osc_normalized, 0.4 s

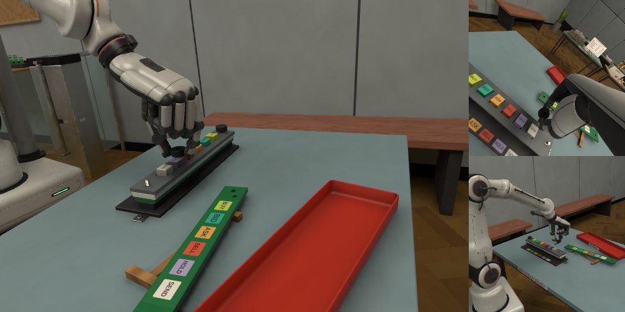R 569 185 957, -1 -1 -100, 94 33 -1, 12, tips 21 44 177, 22 91 178, 9 64 89, -14 61 80, -31 59 72. Base. Camera 1041 -253 1182, -56 74 -37, 82 57 -9

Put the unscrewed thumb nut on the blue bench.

[0.167, 0.520, -0.016, -0.003, -0.005, -0.164, 1.00, 0.000, 0.000, 0.000, 0.000, 0.000, 0.000, 0.000, 0.000, 0.000, 0.000, 0.000, 0.000, 0.000, 0.000, 0.000, 0.000, 0.000, 0.000]
